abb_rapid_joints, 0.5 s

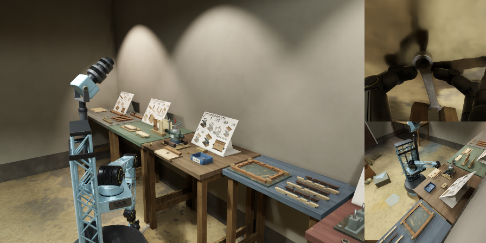R joints -64 96 2 98 23 -26 -77, 297 417 9, 21 10 -97, -47 88 -1, 28, tips 0 -27 158, 30 124 158, 0 25 160, -30 123 159. Torso joints 189. Base. Camera -124 -1633 1564, 38 89 -23, 92 -39 -1
MoveAbsJ [-63.7,95.7,1.6,97.7,23.3,-26.1,-76.8], vmax, fine, tool0;
g_MoveTo 28.2;
Set_thumb [0.0,-26.7,158.0];
Set_index [30.3,123.6,158.0];
Set_middle [0.0,24.8,159.7];
Set_ring [-30.3,122.5,159.0];
Set_torso [188.7];
Set_base [0.0,0.0,0.0];

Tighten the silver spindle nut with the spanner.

MoveAbsJ [-70.9,95.6,3.3,96.6,35.9,-24.2,-72.6], vmax, fine, tool0;
g_MoveTo 27.9;
Set_thumb [0.0,-26.8,157.5];
Set_index [30.3,126.6,155.0];
Set_middle [0.0,25.3,159.5];
Set_ring [-30.3,125.2,156.3];
